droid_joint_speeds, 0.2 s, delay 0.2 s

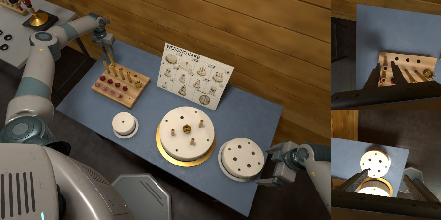R joints 108 54 -123 100 -75 67 -66, 593 -344 296, -4 13 -99, -97 -26 0, 128. L joints 77 61 -102 47 102 -69 14, 594 719 159, -1 -1 -100, 50 -87 0, 36. Torso joints 780. Base. Camera 231 -172 1116, 30 33 -90, 69 -72 -3

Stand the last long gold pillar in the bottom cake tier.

[0.00, 0.00, 0.00, 0.00, 0.00, 0.00, 0.00, 0.00, -0.01, -0.02, 0.01, -0.03, 0.01, 0.00, -0.02, 0.72, 0.000, 0.000, 0.000, 0.00]
